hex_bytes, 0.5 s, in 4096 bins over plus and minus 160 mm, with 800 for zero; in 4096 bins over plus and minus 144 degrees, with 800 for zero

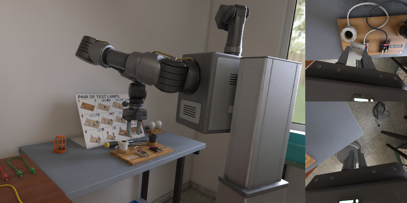R 356 288 1253, 0 100 0, 90 0 44, 12. L -68 286 973, 0 100 1, 86 0 51, 39. Base. Camera 403, 1 12 99, 100 -9 0

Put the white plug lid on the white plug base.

800800800800800800E3B7119A5A7580280074EFFF800800800
